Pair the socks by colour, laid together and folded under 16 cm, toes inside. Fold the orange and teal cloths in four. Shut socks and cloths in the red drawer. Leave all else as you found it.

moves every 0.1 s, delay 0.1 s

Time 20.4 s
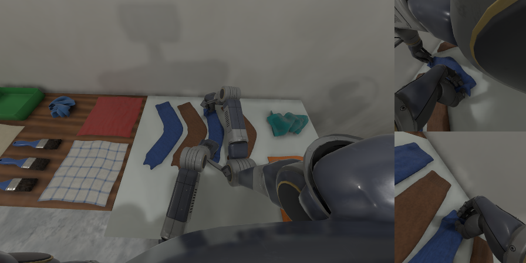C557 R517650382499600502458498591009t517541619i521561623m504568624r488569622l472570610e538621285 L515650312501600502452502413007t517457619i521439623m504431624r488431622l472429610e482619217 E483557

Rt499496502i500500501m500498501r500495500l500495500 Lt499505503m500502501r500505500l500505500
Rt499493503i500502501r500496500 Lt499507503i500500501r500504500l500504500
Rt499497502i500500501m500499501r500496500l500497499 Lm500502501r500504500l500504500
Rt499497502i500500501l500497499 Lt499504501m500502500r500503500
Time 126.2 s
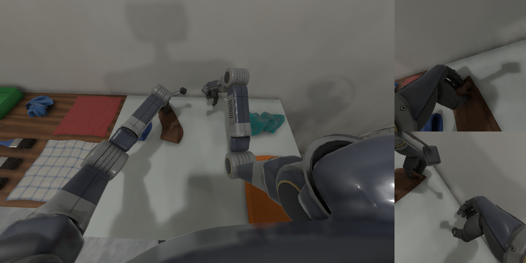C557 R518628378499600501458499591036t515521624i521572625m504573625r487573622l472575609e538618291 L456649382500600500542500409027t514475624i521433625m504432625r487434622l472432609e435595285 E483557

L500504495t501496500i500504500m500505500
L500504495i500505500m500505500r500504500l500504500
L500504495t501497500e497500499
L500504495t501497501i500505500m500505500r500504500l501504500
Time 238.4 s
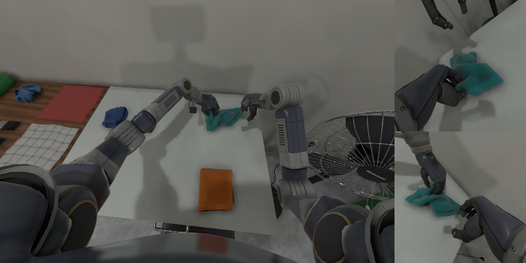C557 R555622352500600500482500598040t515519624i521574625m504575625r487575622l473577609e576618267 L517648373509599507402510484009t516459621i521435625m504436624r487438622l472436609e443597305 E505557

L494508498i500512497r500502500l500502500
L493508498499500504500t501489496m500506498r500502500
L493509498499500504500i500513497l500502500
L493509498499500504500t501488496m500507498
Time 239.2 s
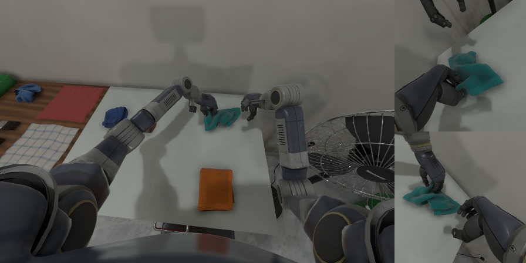C557 R555622352500600500482500598040t515519624i521574625m504575625r487575622l473577609e576617267 L514648373504600506401505484008t516460622i521437625m504438625r487442622l472441609e442596306 E505557

Li499513496
Ll500501500
L495508497t501486495
L495505497
L494501496i500514496m500507497
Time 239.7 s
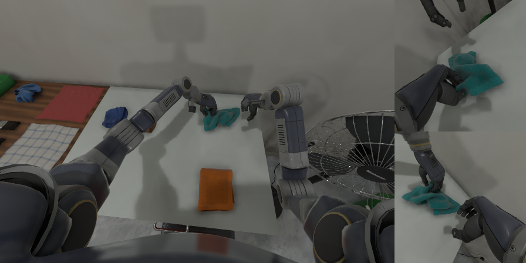C557 R555622352500600500482500598040t515519624i521574625m504575625r487575622l473577609e576617267 L514648373504600506401505484007t516460622i521437625m504438625r487444622l473442609e442596306 E505557

L495496496r500501500
L496491495t501486494m500508497
L496487495l500501500
L496485495t501485494
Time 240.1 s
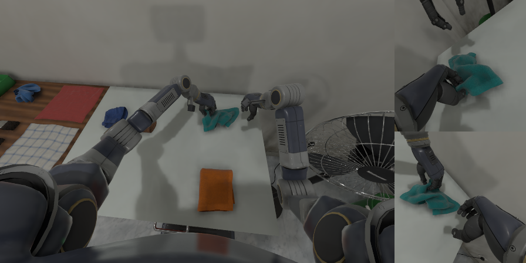C557 R555622351500600500482500598040t515519624i521574625m504575625r487575622l473577609e576617267 L512645371502600505401503484006t516460622i522438625m504439625r487444622l473442609e440596305 E505557

L497485496r500501500
L498488497i499513496
L499492498
L499495498
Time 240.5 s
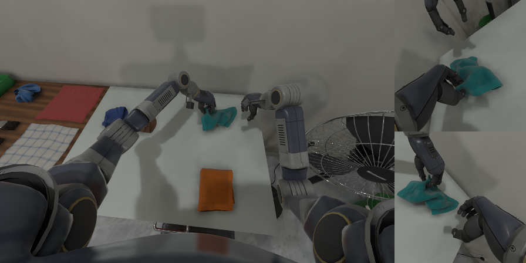C557 R555622351500600500482500598040t515519624i521574625m504575625r487575622l473577609e576617267 L512640370502600505401503484006t516460622i522439626m504439625r487445622l473443609e438596305 E505557

Li499514495m500508497l500501500
hold
Lr500501500
Lt501484493m501508497
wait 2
Rt500497500i500503500m500503500r500503500l500503500 L500501498
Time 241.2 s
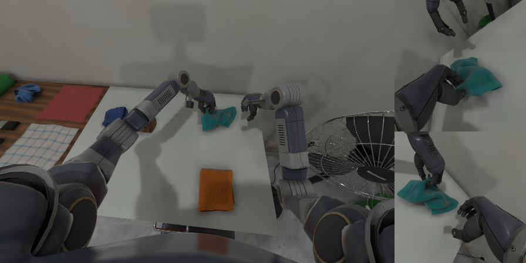C557 R555622351500600500482500598040t515519624i521574625m504575625r487575622l473577609e576617267 L511639370502600505401503484006t516460622i522439626m504440626r487446622l472444609e437596305 E505557

L499504496501501500500i498514495
R500500500 L498507493
L497510492500501500500
R500500501500501500500 L497512491
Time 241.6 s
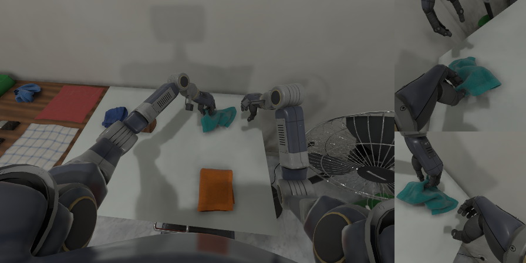C557 R555622352500600500482500598045t515517624i521577625m504578625r487578622l472580609e576617267 L511641368502600506401503485006t516460622i521439626m504440626r487446622l472444609e437597304 E505557

R500501501 L497512490500502500500
R500501501501501500500 L497512490
R500501501 L497512491500501500500e496504496
R500501502500501500500 L498510493
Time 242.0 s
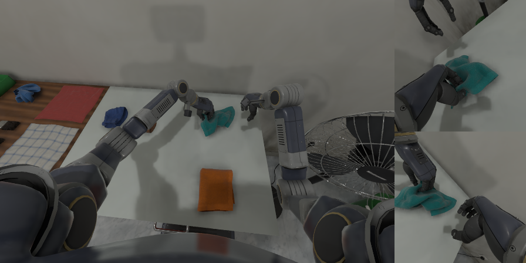C557 R555623353500600500484500599046t515517624i521577625m504578625r487578622l472580609e576617267 L510647364502600506401503487006t516460622i521439626m504440626r487446622l472444609e436601301 E505557

R499501503 L499508495
R499501503500502500500 L499507496
R500502504501502500500 L499506497499501501500t501484494
R499503505501502499500 L499506497t501489496i500510496m500505498r500498500l500498500
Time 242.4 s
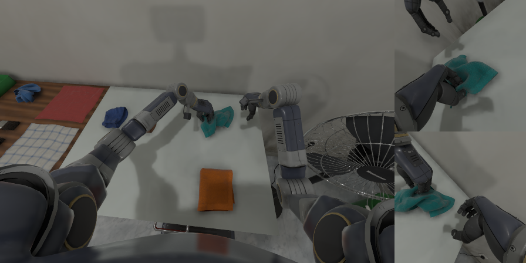C557 R555623354500600500486500599046t515517624i521577625m504578625r487578622l472580609e576617268 L510648364503600507401504487006t516460622i520439626m504440625r487446622l472444609e434602300 E505557

R499504505500502499500 Lt500501500i500502498m500500499r500493500l500493500
R498503506500502500500 Lt499510502i501497500m500496500r500493499l499490500
R499503507501503500500 L499504497t499510502i501497500m500495501r500492500l500493500
R499504507501503500500 Lt499512502i501493501m501492502r500492500l500492500
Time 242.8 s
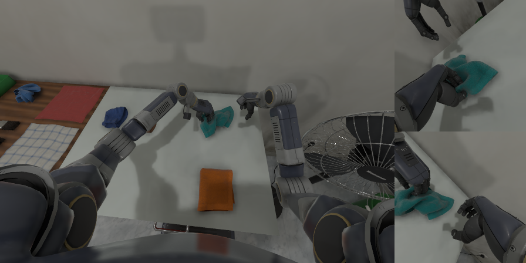C557 R555625357500600500489500599046t515517624i521577625m504578625r487578622l472580609e575617269 L510648364502600506401503488013t516467624i521438625m504439624r487439621l472436609e434602300 E505557

R498504507501503500500 L499502498t499509501m501492502l501495500
R498504507501503500500 Lt500508500i500490501m500489502r500494500l500494500
R498504508501503500500 L500501498t500502500m500490502r500497500l500497500
R499504508500503500500 Lt500502500i500490500m500488501r500495500l500495500
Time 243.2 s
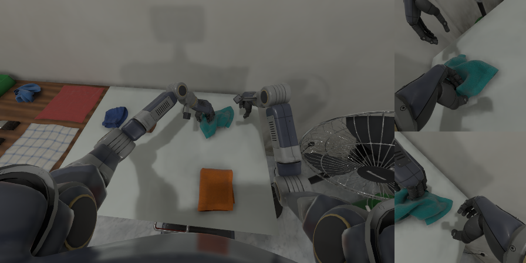C557 R554627361500600502493498600046t515517624i521577625m504578625r487578622l472580609e575617270 L509648363502600506401503488031t515478625i521431625m504432625r487431622l472429609e434602300 E505557

R499504508500504500500 L500500499i500492500m500489501r500496500
R498504508501504500500 L500497499t500506499i500489499m500486500r500493500l500493500
R498504507501503500500 L500494499i500491499m500488500
R498504507501503500500 L500489500t500504500r500496500
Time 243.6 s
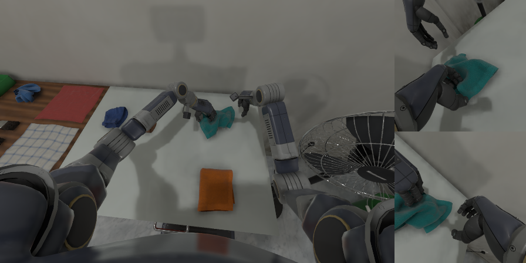C557 R553629364500600502499498600046t515517624i521577625m504578625r487578622l472580609e574616271 L509647363502600506401503488047t515481624i521419625m504419625r487425622l472422609e434601300 E505557

R498504507501503500500 L500485501i500503500m500498500
R498503507501503500500 L500485501i500506501m500506501
R499503507501503500500 L499486501i500506501m500508501
R499503506 L499488503501501500500m500507500
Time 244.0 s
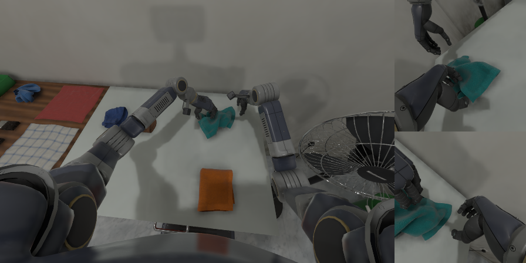C557 R553631368500600503503497600046t515517624i521577625m504578625r487578622l472580609e573615273 L509642364502600505401502488050t515484625i521421625m504417625r487422622l472421609e434600301 E505557

R498503505500502500500 L500491505501502500500
R498502504500502500500 L500493508501504500500
R499502504500502500500 L499493510501505500500
R499502503501502500500 L499494510501505499500
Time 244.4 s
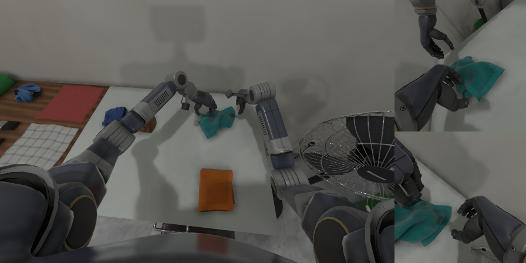C557 R552632370500600503506497600046t515517624i521577625m504578625r487578622l472580609e572614274 L509638367502600507400503492046t515484625i521423626m504422625r487422622l472421609e435597304 E505557

R499502502 L500494510502505499500
R499501501500501500500 L500496507502504500500
L500497505501503500500
L500498502
